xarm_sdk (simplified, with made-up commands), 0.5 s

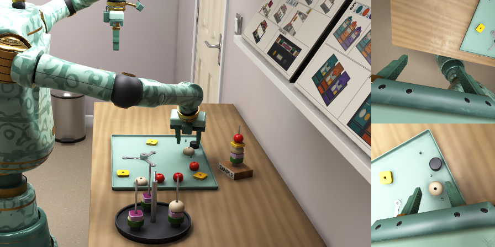R 585 21 53, 11 44 -89, 97 -23 0, 54. L 348 342 302, 0 0 -100, 0 -100 0, 110. Base. Camera 312 -1795 771, 13 93 -34, 99 -12 5
right.set_servo_cartesian([585.1, 20.5, 52.7, 179.8, -27.0, 76.6])
right.set_gripper_position(415)
left.set_servo_cartesian([347.8, 342.3, 302.3, 180.0, 0.1, 0.1])
left.set_gripper_position(850)
base.move(0.0, 0.0, 0.0)

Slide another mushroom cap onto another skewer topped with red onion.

right.set_servo_cartesian([589.3, 19.1, 24.3, 179.8, -27.0, 76.6])
left.set_servo_cartesian([347.8, 342.1, 302.3, 180.0, 0.0, 0.1])
base.move(0.1, 0.0, 0.0)
